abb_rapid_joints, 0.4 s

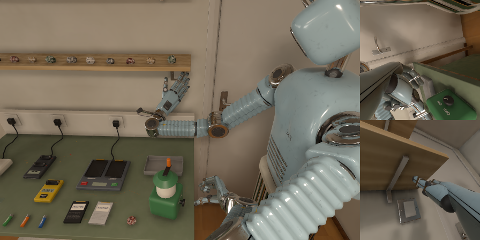R joints 40 13 5 51 -102 -109 132, 492 -472 1147, 23 -95 -21, -67 -31 68, 64, tips 75 127 70, 29 202 90, 5 214 98, -18 197 100, -40 170 88. L joints 68 48 -125 128 -46 -46 35, 329 -8 920, 87 -9 -49, 24 94 24, 81, tips 16 -40 127, 25 -137 128, 7 -138 127, -9 -63 71, -20 -61 62. Torso joints 514. Camera 376 518 1609, 5 -84 -55, -100 -5 -1
T_ROB_R: MoveAbsJ [39.8,12.8,5.4,50.9,-102.1,-109.0,132.3], vmax, fine, tool0;
T_ROB_R: g_MoveTo 64.1;
T_ROB_R: Set_thumb [75.3,127.4,70.2];
T_ROB_R: Set_index [28.7,202.1,90.2];
T_ROB_R: Set_middle [4.7,213.9,97.9];
T_ROB_R: Set_ring [-17.7,197.5,99.7];
T_ROB_R: Set_little [-40.0,169.7,87.7];
T_ROB_L: MoveAbsJ [68.4,48.5,-125.2,128.2,-45.9,-45.6,35.0], vmax, fine, tool0;
T_ROB_L: g_MoveTo 81.2;
T_ROB_L: Set_thumb [16.0,-40.0,127.5];
T_ROB_L: Set_index [25.3,-137.4,127.7];
T_ROB_L: Set_middle [6.9,-138.0,126.9];
T_ROB_L: Set_ring [-9.0,-62.9,71.2];
T_ROB_L: Set_little [-20.3,-60.8,62.3];
Set_torso [513.5];

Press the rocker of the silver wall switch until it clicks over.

T_ROB_R: MoveAbsJ [39.9,12.8,5.4,50.7,-102.1,-109.0,132.4], vmax, fine, tool0;
T_ROB_R: g_MoveTo 15.9;
T_ROB_R: Set_thumb [53.9,129.6,77.1];
T_ROB_R: Set_index [31.5,183.6,113.4];
T_ROB_R: Set_middle [5.2,116.7,128.6];
T_ROB_R: Set_ring [-15.6,138.8,124.8];
T_ROB_R: Set_little [-39.0,141.9,103.1];
T_ROB_L: g_MoveTo 81.8;
T_ROB_L: Set_thumb [16.1,-39.8,127.1];
T_ROB_L: Set_index [25.3,-137.6,127.7];
T_ROB_L: Set_middle [6.8,-138.2,127.0];
T_ROB_L: Set_ring [-9.1,-62.6,71.0];
T_ROB_L: Set_little [-19.8,-60.8,61.8];
